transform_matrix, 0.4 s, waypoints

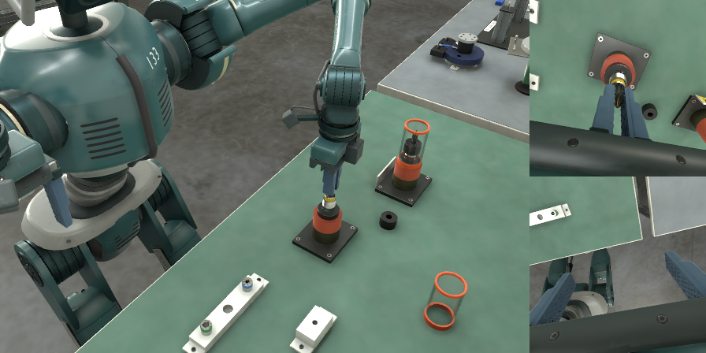R 257 -282 343, 0 0 -100, 0 -100 0, 110. L 377 221 142, -1 0 -100, -11 99 0, 9. Base. Camera 707 -419 767, -46 61 -65, 80 60 0
right matrix: 1.000 0.000 0.000 0.257 0.000 -1.000 0.001 -0.282 0.000 -0.001 -1.000 0.343; gripper: 0.110
left matrix: -0.994 -0.109 -0.008 0.377 -0.109 0.994 -0.002 0.221 0.008 -0.002 -1.000 0.142; gripper: 0.009
base: 0.000 0.000 0.000

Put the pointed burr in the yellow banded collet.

left matrix: -0.994 -0.109 -0.008 0.377 -0.109 0.994 0.001 0.221 0.008 0.002 -1.000 0.137; gripper: 0.000
